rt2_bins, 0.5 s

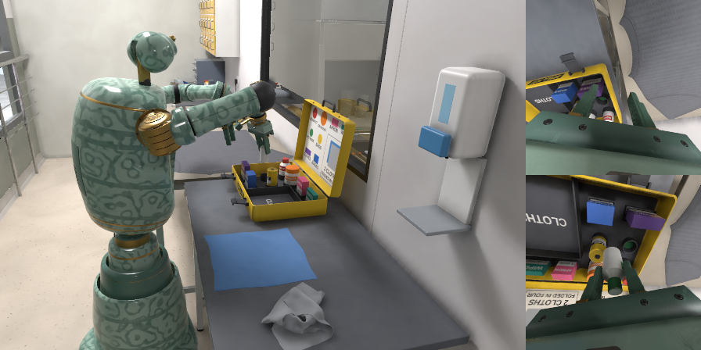R 539 11 174, 25 5 -97, -17 99 0, 35. L 463 181 172, 16 -11 -98, 63 78 1, 54. Base. Camera -132 -1290 663, 42 82 -38, 89 -45 3

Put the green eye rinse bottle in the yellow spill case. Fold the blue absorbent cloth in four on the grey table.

0 155 170 120 127 128 130 186 100 168 133 132 136 106 137 128 128 128
